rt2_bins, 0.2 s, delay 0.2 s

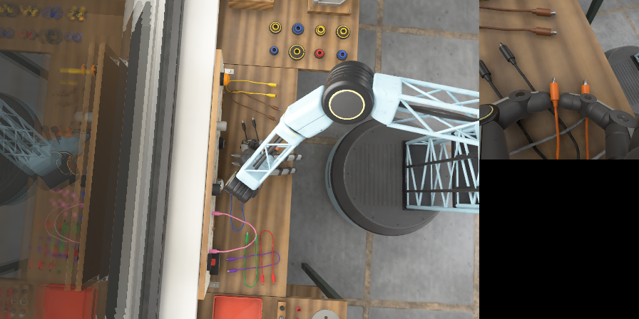R 691 -58 9, -32 -54 -78, -91 42 8, 10, tips 0 -23 156, 30 125 157, 0 10 160, -30 126 156. Base. Camera 793 118 1467, 0 -9 -100, -100 -3 1

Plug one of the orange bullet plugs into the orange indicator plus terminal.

0 128 128 128 128 128 128 255 128 133 127 128 128 128 128 126 126 128 128 128 128 128 128
